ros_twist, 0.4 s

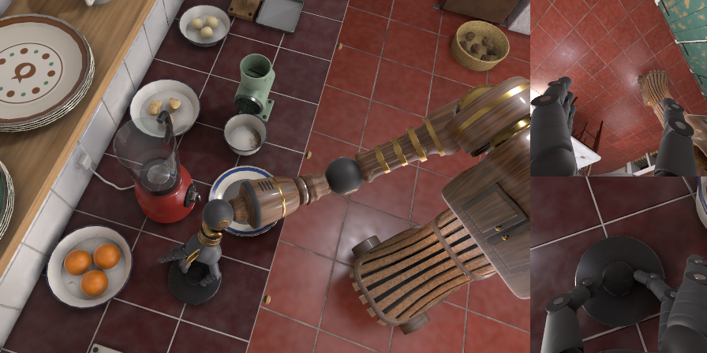R 805 -294 43, 48 28 -83, 50 -87 0, 45, tips 0 -33 144, 23 95 135, 0 30 146, -23 94 137. L 425 602 530, 0 0 -100, 0 -100 0, 126, tips 0 76 145, 23 -74 147, 0 -74 147, -23 -74 147. Camera 793 -51 1195, -24 -33 -91, -88 47 6

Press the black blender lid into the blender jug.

right_twist: {linear: {x: 0.016, y: -0.009, z: 0.126}, angular: {x: 0.00, y: 0.00, z: 0.00}}
right_gripper: {position: 0.030}
right_thumb: {thumb_x: 0.000, thumb_y: 0.000, thumb_z: 0.000}
right_index: {index_x: 0.000, index_y: -0.016, index_z: 0.009}
right_middle: {middle_x: 0.000, middle_y: 0.000, middle_z: 0.000}
right_ring: {ring_x: 0.000, ring_y: -0.011, ring_z: 0.007}
left_twist: {linear: {x: 0.000, y: 0.000, z: 0.000}, angular: {x: 0.00, y: 0.00, z: 0.00}}
left_gripper: {position: 0.126}
left_thumb: {thumb_x: 0.000, thumb_y: 0.000, thumb_z: 0.000}
left_index: {index_x: 0.000, index_y: 0.000, index_z: 0.000}
left_middle: {middle_x: 0.000, middle_y: 0.000, middle_z: 0.000}
left_ring: {ring_x: 0.000, ring_y: 0.000, ring_z: 0.000}
